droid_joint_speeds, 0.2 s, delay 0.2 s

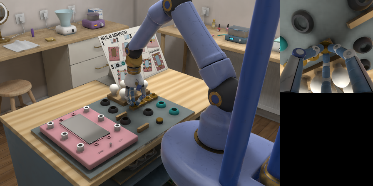R joints 10 41 1 100 -1 40 -36, 508 -70 47, -1 0 -100, 88 47 0, 12, tips 0 -15 147, 11 6 148, -13 7 148. Torso joints 572. Base. Camera -315 753 696, 61 -64 -46, -72 -69 1

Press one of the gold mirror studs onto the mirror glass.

[0.00, -0.11, 0.02, 0.00, 0.00, 0.11, -0.01, 1.00, 0.000, 0.047, -0.026, -0.056, -0.031, -0.042, 0.059, -0.033, -0.043, 0.001, 0.000, 0.000, 0.00]
